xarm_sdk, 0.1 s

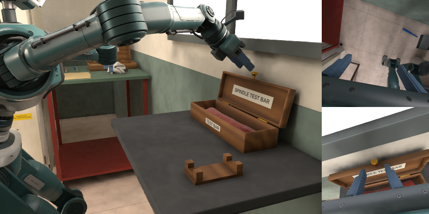R 681 -303 210, 75 -6 -66, -10 -99 -3, 45. L 408 408 122, 0 0 -100, 0 -100 0, 110. Base. Camera 112 -974 328, 37 88 -29, 92 -39 -1
right.set_servo_cartesian([681.5, -302.9, 209.8, -177.7, -48.8, -7.4])
right.set_gripper_position(346)
left.set_servo_cartesian([408.0, 407.6, 122.3, -180.0, 0.0, 0.0])
left.set_gripper_position(850)
base.move(0.0, 0.0, 0.0)

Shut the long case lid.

right.set_servo_cartesian([688.1, -303.6, 210.9, -179.9, -50.0, -3.1])
left.set_servo_cartesian([407.9, 407.6, 122.4, -180.0, 0.0, 0.0])
base.move(0.0, 0.2, 0.0)
